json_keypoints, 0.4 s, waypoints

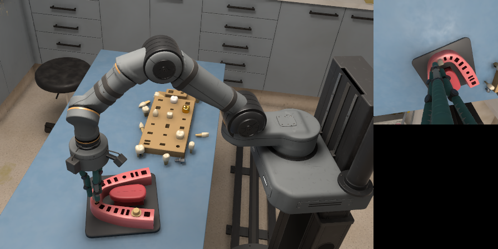R 629 23 946, 0 2 -100, 35 -94 -2, 17. Base. Camera 505 818 1869, -13 -76 -64, -99 12 5
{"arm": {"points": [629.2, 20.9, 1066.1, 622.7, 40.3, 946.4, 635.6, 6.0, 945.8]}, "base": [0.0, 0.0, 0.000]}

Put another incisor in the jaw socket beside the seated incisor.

{"arm": {"points": [629.6, 20.9, 1045.1, 626.2, 32.7, 925.3, 633.2, 14.0, 925.0]}}
